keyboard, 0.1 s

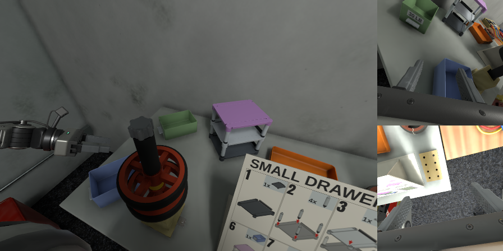R 563 167 -51, 0 100 0, 91 0 -41, 110. L -278 376 348, 86 44 25, 42 -33 -84, 62. Base. Head 24 40. Camera 486, 0 64 77, 100 0 0

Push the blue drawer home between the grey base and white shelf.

L> a12 f3 s25 i3 q2 j3
